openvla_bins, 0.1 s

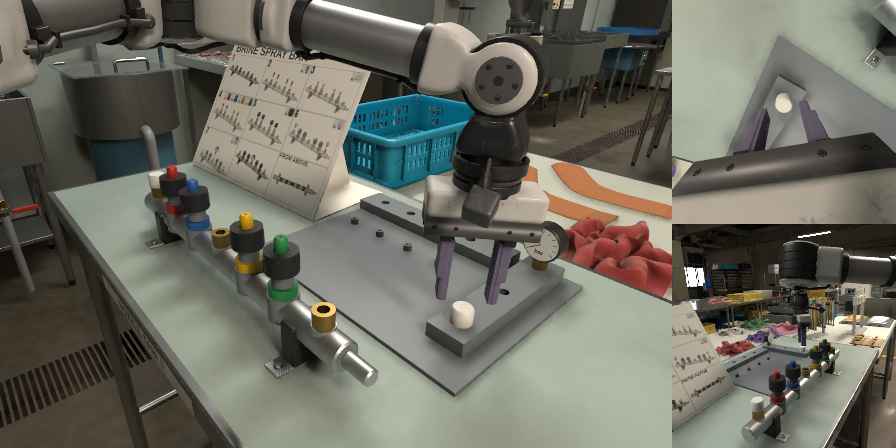R 143 70 491, -2 90 44, -99 -8 10, 43. Base. Camera 351, 1 -89 -45

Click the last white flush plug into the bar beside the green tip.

128 128 128 128 128 128 99 128 128 128
